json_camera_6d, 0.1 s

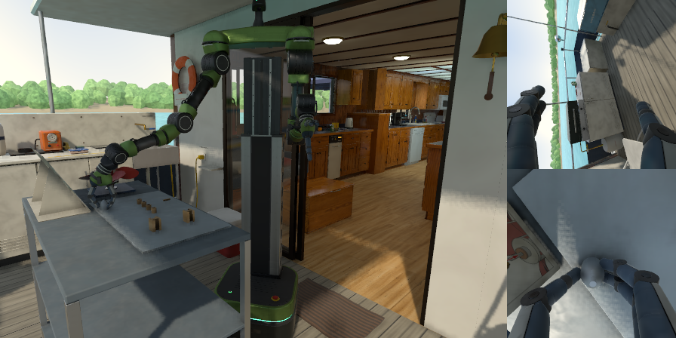R -665 156 1362, 0 98 20, 96 -5 26, 25, tips 0 -21 145, 12 20 146, -12 21 147. L 224 -108 1183, -1 54 -84, 0 84 54, 126, tips 0 75 145, 12 -74 147, -12 -74 147. Base. Camera 456, 0 -98 -20
{"right": {"position": [-0.665, 0.156, 1.362], "rotation": [-0.267, -0.190, 0.945, 0.964, -0.052, 0.262], "gripper": 0.025, "thumb": [0.000, -0.021, 0.145], "index": [0.012, 0.020, 0.146], "middle": [-0.012, 0.021, 0.147]}, "left": {"position": [0.224, -0.108, 1.183], "rotation": [-1.000, -0.004, 0.009, 0.001, 0.840, 0.543], "gripper": 0.126, "thumb": [0.000, 0.075, 0.145], "index": [0.012, -0.074, 0.147], "middle": [-0.012, -0.074, 0.147]}, "base": [0.000, 0.000, 0.000]}

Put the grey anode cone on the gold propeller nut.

{"right": {"position": [-0.665, 0.150, 1.361], "rotation": [-0.267, -0.190, 0.945, 0.964, -0.051, 0.262], "gripper": 0.010, "thumb": [0.000, -0.012, 0.143], "index": [0.012, 0.014, 0.145], "middle": [-0.012, 0.012, 0.145]}, "left": {"position": [0.224, -0.108, 1.183], "rotation": [-1.000, -0.005, 0.009, 0.000, 0.839, 0.543], "gripper": 0.126, "thumb": [0.000, 0.075, 0.145], "index": [0.012, -0.074, 0.147], "middle": [-0.012, -0.074, 0.147]}, "base": [0.000, 0.000, 0.000]}
